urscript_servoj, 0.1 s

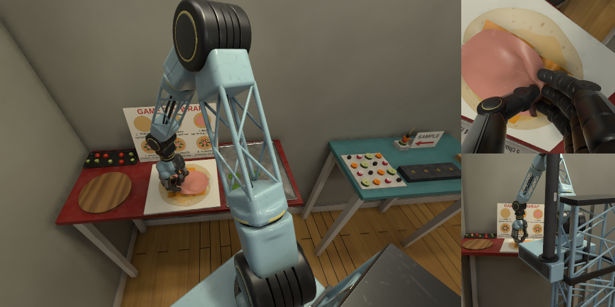R joints 17 36 21 118 -27 31 -65, 626 -8 51, 0 -3 -100, 3 100 -3, 0, tips 0 -9 174, 30 7 176, 0 15 179, -30 7 176. Torso joints 585. Base. Camera 5 155 839, 56 -43 -71, -60 -80 0
servoj([0.2990, 0.6224, 0.3601, 2.0667, -0.4678, 0.5358, -1.1305])
rq_move(255)
set_thumb([0.000, -0.009, 0.174])
set_index([0.030, 0.007, 0.176])
set_middle([0.000, 0.015, 0.179])
set_ring([-0.030, 0.007, 0.176])
set_torso([0.585])
set_base([0.000, 0.000, 0.0000])

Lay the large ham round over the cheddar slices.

servoj([0.2990, 0.6229, 0.3603, 2.0675, -0.4680, 0.5313, -1.1300])
rq_move(215)
set_thumb([0.000, -0.027, 0.176])
set_index([0.030, 0.025, 0.178])
set_middle([0.000, 0.025, 0.178])
set_ring([-0.030, 0.025, 0.178])
set_base([0.000, 0.000, 0.0002])
